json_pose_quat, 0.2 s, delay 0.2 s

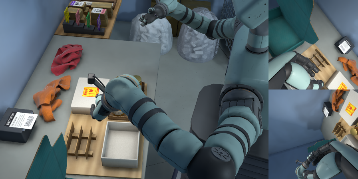R 433 -127 413, -15 75 65, 48 63 -61, 21, tips 13 22 104, 18 56 105, 4 56 105. L 455 293 345, 54 -71 -45, -13 -60 79, 18, tips 13 -23 105, 18 -54 106, 4 -54 105. Base. Camera 128 831 1037, 25 -65 -72, -94 -35 -1
{"right": {"position": [0.433, -0.127, 0.413], "rotation": [0.886, -0.384, -0.172, -0.197], "gripper": 0.021, "thumb": [0.013, 0.022, 0.104], "index": [0.018, 0.056, 0.105], "middle": [0.004, 0.056, 0.105]}, "left": {"position": [0.455, 0.293, 0.345], "rotation": [0.441, 0.848, 0.073, 0.283], "gripper": 0.018, "thumb": [0.013, -0.023, 0.105], "index": [0.018, -0.054, 0.106], "middle": [0.004, -0.054, 0.105]}, "base": [0.000, 0.000, 0.000]}

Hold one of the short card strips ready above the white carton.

{"right": {"position": [0.427, -0.110, 0.434], "rotation": [0.978, -0.206, -0.014, -0.010], "gripper": 0.013, "thumb": [0.012, 0.023, 0.105], "index": [0.018, 0.055, 0.105], "middle": [0.004, 0.055, 0.106]}, "left": {"position": [0.452, 0.293, 0.351], "rotation": [0.624, 0.699, 0.248, 0.245], "gripper": 0.003, "thumb": [0.014, -0.036, 0.101], "index": [0.018, -0.045, 0.103], "middle": [0.004, -0.050, 0.104]}}
